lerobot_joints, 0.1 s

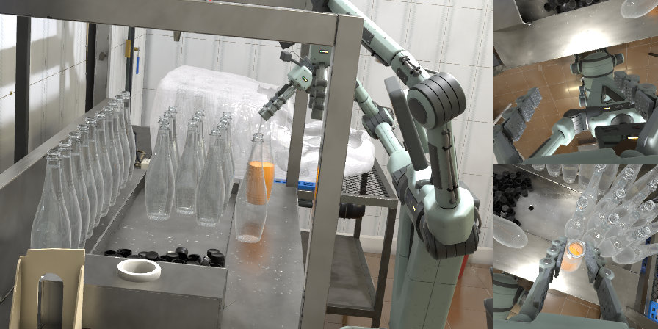R joints 145 75 -94 110 -77 95 -152, 485 -345 1123, 63 11 -77, 17 -98 0, 31. L joints 162 28 -115 79 -31 115 -130, 384 137 1215, 0 0 -100, 0 -100 0, 116. Torso joints 242. Camera 492 1729 1494, 2 -97 -25, -99 -4 9
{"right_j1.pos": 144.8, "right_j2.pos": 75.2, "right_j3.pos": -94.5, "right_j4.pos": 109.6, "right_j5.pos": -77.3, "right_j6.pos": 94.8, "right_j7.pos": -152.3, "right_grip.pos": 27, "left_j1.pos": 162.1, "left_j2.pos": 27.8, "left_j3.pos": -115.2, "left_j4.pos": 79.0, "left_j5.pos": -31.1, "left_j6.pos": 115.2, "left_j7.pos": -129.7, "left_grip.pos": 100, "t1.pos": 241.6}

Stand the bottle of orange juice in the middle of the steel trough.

{"right_j1.pos": 144.7, "right_j2.pos": 74.3, "right_j3.pos": -94.3, "right_j4.pos": 109.7, "right_j5.pos": -77.3, "right_j6.pos": 94.6, "right_j7.pos": -151.3, "right_grip.pos": 24, "left_j1.pos": 162.1, "left_j2.pos": 28.0, "left_j3.pos": -115.2, "left_j4.pos": 79.1, "left_j5.pos": -31.1, "left_j6.pos": 115.2, "left_j7.pos": -129.7, "left_grip.pos": 100, "t1.pos": 241.8}
